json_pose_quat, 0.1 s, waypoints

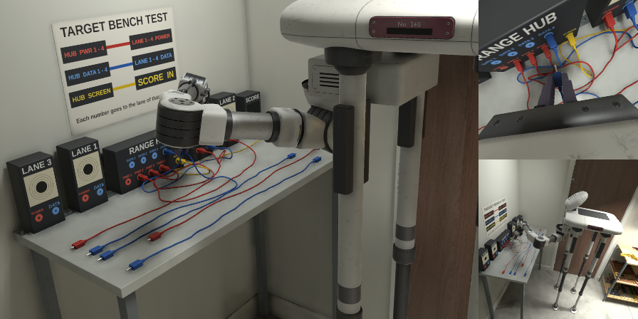R 736 12 955, 42 -9 -90, -21 -98 0, 15. Base. Camera -333 999 1450, 61 -71 -35, -77 -63 -7
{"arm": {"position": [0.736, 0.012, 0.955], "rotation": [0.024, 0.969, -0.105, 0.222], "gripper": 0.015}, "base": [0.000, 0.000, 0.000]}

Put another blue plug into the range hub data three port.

{"arm": {"position": [0.777, 0.045, 0.938], "rotation": [0.001, 0.975, -0.006, 0.224], "gripper": 0.000}}
